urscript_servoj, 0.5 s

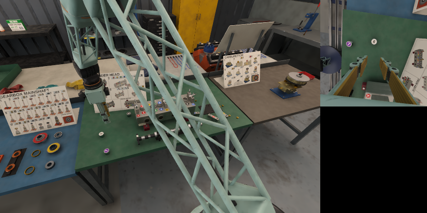R joints -26 43 102 -2 36 117, 732 341 967, 0 -2 -100, 100 0 0, 48. Torso joints 186. Base. Head -16 43. Camera 60 187 1621, 70 -20 -68, -28 -96 0
servoj([-0.4590, 0.7454, 1.7742, -0.0267, 0.6344, 2.0484])
rq_move(185)
set_torso([0.186])
set_base([0.000, 0.000, 0.0000])
set_head([-0.2786, 0.7525])

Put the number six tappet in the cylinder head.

servoj([-0.5362, 0.8695, 1.7341, -0.0010, 0.5355, 2.1035])
set_base([0.000, 0.000, 0.0001])
